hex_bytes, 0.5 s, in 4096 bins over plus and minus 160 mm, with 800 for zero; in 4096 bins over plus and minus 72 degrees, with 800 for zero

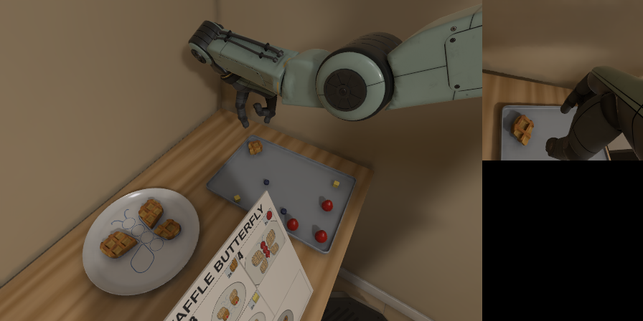R 54 451 573, 5 98 -16, 94 0 33, 29, tips 20 23 149, 20 90 150, 8 52 89, -13 48 79. Base. Camera 593, 1 74 67, 100 -2 0

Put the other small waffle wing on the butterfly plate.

865801A2C800800800BF0800800800800800800800800800800800800800800800
